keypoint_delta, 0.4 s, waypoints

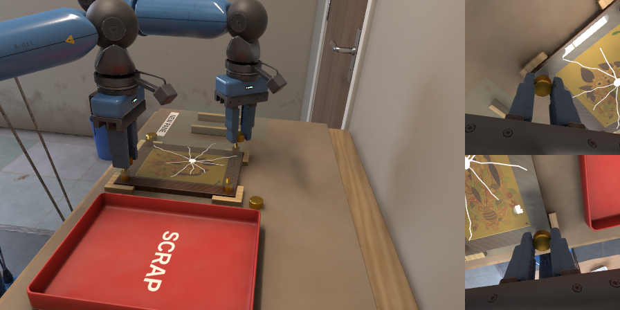R -172 322 572, 0 100 0, -19 0 -98, 24. L 31 322 691, 0 100 0, -86 0 -51, 24. Base. Camera 401, 3 47 88, 100 -5 0

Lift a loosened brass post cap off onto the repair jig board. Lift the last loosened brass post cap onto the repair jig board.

R516499484513499483486499514 L515499499501500527496500474 B500500500
